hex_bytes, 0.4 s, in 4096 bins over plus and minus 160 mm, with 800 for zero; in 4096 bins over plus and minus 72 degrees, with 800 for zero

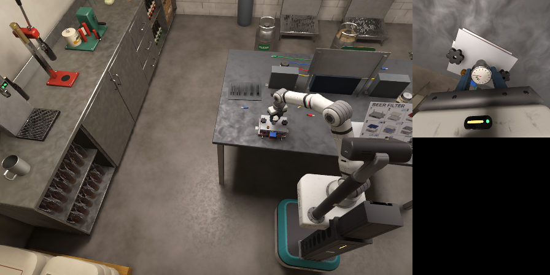R 362 1361 972, 0 100 0, 94 0 35, 44. Base. Camera 1493, -5 85 53, 100 6 0

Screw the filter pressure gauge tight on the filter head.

8008008008037FDA7EA78800800800
